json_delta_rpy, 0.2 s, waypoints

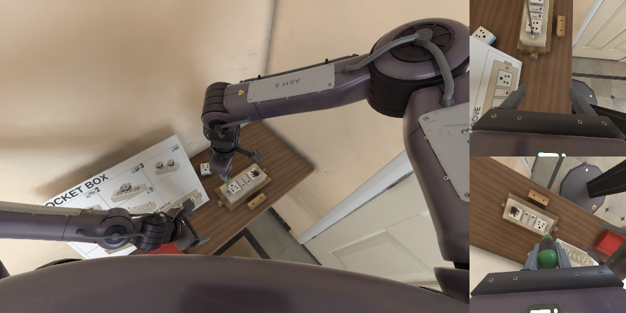R 435 56 213, 0 1 -100, -96 30 0, 29. L 293 138 92, 32 -37 -87, -75 -66 0, 88. Base. Head 4 57. Camera 126 8 775, 55 4 -84, 7 -100 0

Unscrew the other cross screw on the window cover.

{"right": {"position": {"x": -0.9, "y": -0.1, "z": -0.2}, "rotation": {"roll": -0.1, "pitch": 0.1, "yaw": -52.7}, "grip": 0.00}, "left": {"position": {"x": 0.2, "y": -0.4, "z": 0.0}}, "base": {"forward": -0.1, "left": 0.0, "turn_left": -0.1}}
